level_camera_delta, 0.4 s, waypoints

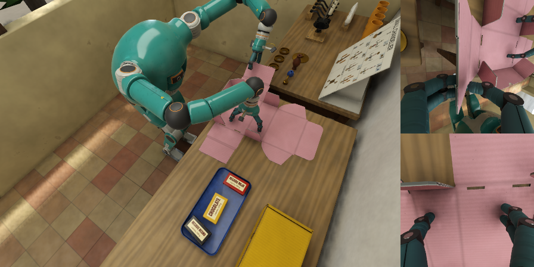R 166 768 536, 0 100 0, -86 0 52, 121, tips 0 -70 146, 12 69 146, -12 69 146. L 218 694 818, -26 87 -42, -45 -49 -74, 9, tips 0 10 130, 12 -16 131, -12 -16 131. Base. Camera 785, -5 84 54, 100 6 0

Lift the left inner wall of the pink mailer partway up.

R499512500500500500485t500504501i500495503m500500501 L467461443518500489498t500499499i500502499m500502499 B500500500
